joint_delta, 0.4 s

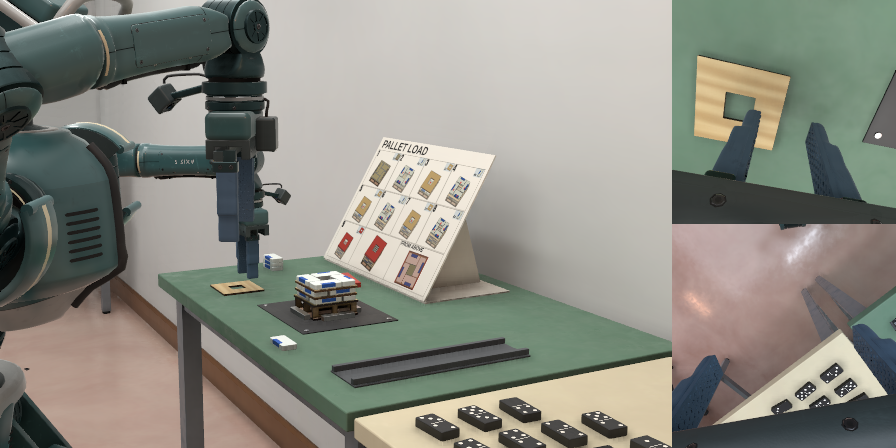R joints 147 50 -115 111 -51 98 -124, 353 -221 272, 0 0 -100, 0 100 0, 110. L joints 94 111 -93 119 -91 91 38, 261 500 47, 1 0 -100, 48 -88 0, 40. Torso joints 301. Base. Camera 508 -1239 456, -5 98 -18, 100 5 0

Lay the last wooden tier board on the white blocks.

L488527486499490479472500 B500500500
